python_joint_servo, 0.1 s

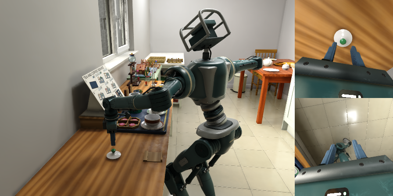R joints 79 111 -88 135 -93 82 -110, 240 -421 873, 0 0 -100, -71 -71 0, 49. L joints 84 123 -100 116 -94 76 48, 181 557 836, -1 0 -100, -83 56 1, 42. Torso joints 333. Base. Camera -688 1079 1411, 71 -62 -33, -66 -75 -2
right.servo_j([1.379, 1.929, -1.534, 2.356, -1.629, 1.423, -1.922])
right.gripper.move(0.049)
left.servo_j([1.471, 2.150, -1.741, 2.018, -1.636, 1.324, 0.844])
left.gripper.move(0.042)
torso.move(0.333)
base.move(0.000, 0.000, 0.000)

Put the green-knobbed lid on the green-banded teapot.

left.servo_j([1.466, 2.133, -1.778, 2.004, -1.647, 1.283, 0.843])
